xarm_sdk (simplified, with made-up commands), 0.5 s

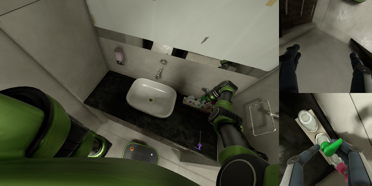R 654 -434 142, 29 5 -96, 77 -60 20, 27, tips 0 -23 145, 12 21 147, -12 20 146. L 134 593 122, 7 19 -98, -98 -19 -10, 126, tips 0 75 145, 12 -74 147, -12 -74 146. Base. Camera 101 16 955, 51 13 -85, 24 -97 0
right.set_servo_cartesian([654.0, -434.0, 142.0, 167.9, -12.4, 54.7])
right.set_gripper_position(179)
right.move_thumb(0.0, -22.8, 145.0)
right.move_index(11.5, 21.3, 146.5)
right.move_middle(-11.5, 20.4, 146.4)
left.set_servo_cartesian([134.1, 592.6, 122.3, -173.9, 10.0, -77.7])
left.set_gripper_position(850)
left.move_thumb(0.0, 75.2, 145.4)
left.move_index(11.5, -74.2, 146.5)
left.move_middle(-11.5, -73.7, 146.5)
base.move(0.0, 0.0, 0.0)

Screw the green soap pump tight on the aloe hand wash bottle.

right.set_servo_cartesian([655.5, -432.0, 142.4, 167.9, -12.1, 13.4])
right.set_gripper_position(51)
right.move_thumb(0.0, -14.7, 142.3)
right.move_index(11.5, 14.9, 144.8)
right.move_middle(-11.5, 13.6, 144.5)
left.set_servo_cartesian([133.8, 592.6, 122.3, -174.0, 9.9, -77.7])
left.move_index(11.5, -74.5, 146.9)
left.move_middle(-11.5, -74.6, 146.5)
base.move(0.0, 0.1, 0.0)
